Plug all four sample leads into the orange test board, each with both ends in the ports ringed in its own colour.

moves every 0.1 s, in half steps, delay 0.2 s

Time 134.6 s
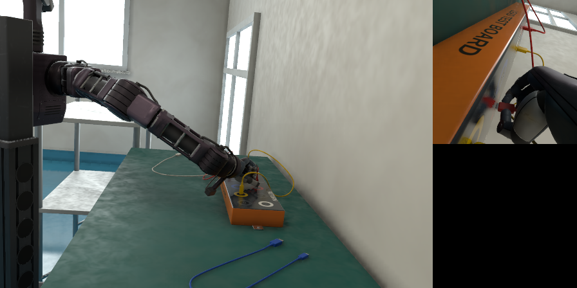C511 R537583513587549511492492599001t510531589i515550594m505539552r492537547l481535542e445529491

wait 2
R500504500t508523483i507472475m500499501l501500501
R500502500t506513493i504482487m500499504r500498503l501498502
Rt505498500i501498496m500498508r500498506l501497504
R500500500t504493501i500505498m500500507r500498507l501498506
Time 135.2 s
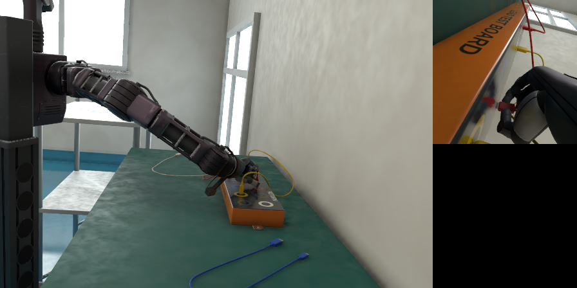C511 R537583513586549511492492599000t511531589i515550594m505538554r492536548l482535543e446529491

R499488502496502501500t504492501i499506498m500500505
R501472504491502501500t502493502m500500503r500499503l500501503
R502464507487500500500t500498501i499502500l500500501
R501468509489500500500i500500501r500500501l500500501
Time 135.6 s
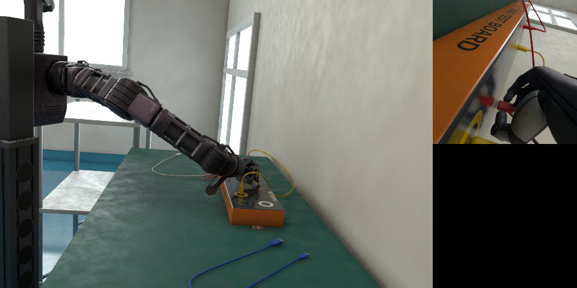C511 R538581513586550508493495600010t515523590i515555591m505537561r492534555l482533549e445526490

R502480507494500500500
Ri500499500
hold
hold
